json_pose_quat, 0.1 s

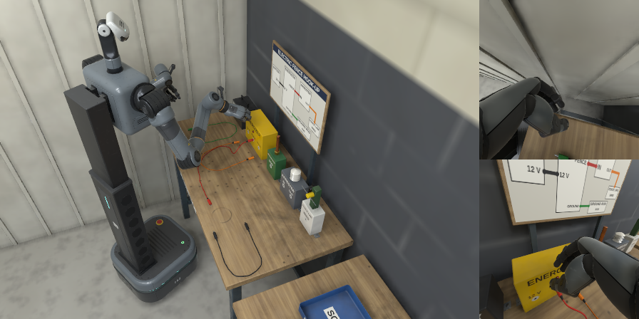R 571 -253 1073, 55 9 -83, 30 -95 10, 23, tips 16 27 124, 25 66 124, 6 67 125, -13 40 67. L 498 228 1011, 41 -44 -80, 18 -82 54, 23, tips 17 -27 124, 25 -67 125, 6 -67 125, -13 -40 67. Base. Camera -619 -1347 2246, 53 51 -68, 68 -73 -1
{"right": {"position": [0.571, -0.253, 1.073], "rotation": [0.004, 0.942, 0.163, 0.294], "gripper": 0.023, "thumb": [0.016, 0.027, 0.124], "index": [0.025, 0.066, 0.124], "middle": [0.006, 0.067, 0.125], "ring": [-0.013, 0.040, 0.067]}, "left": {"position": [0.498, 0.228, 1.011], "rotation": [0.262, 0.937, 0.146, 0.179], "gripper": 0.023, "thumb": [0.017, -0.027, 0.124], "index": [0.025, -0.067, 0.125], "middle": [0.006, -0.067, 0.125], "ring": [-0.013, -0.040, 0.067]}, "base": [0.000, 0.000, 0.000]}

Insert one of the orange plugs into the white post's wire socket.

{"right": {"position": [0.548, -0.219, 1.038], "rotation": [-0.063, 0.962, 0.095, 0.247], "middle": [0.006, 0.066, 0.124]}, "left": {"thumb": [0.016, -0.027, 0.124], "middle": [0.006, -0.067, 0.124]}}
